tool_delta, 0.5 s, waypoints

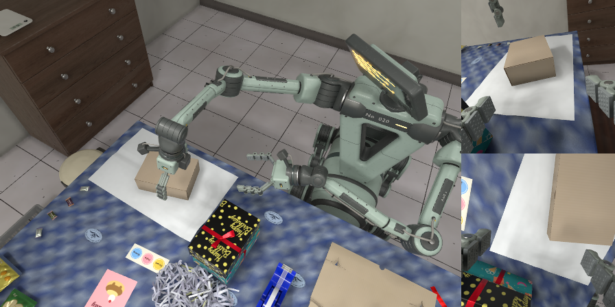R -170 805 511, -13 99 5, 36 0 93, 116. L 45 857 580, -92 29 26, 27 0 96, 116. Camera 972, 0 79 61, 100 -1 0

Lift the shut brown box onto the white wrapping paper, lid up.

done
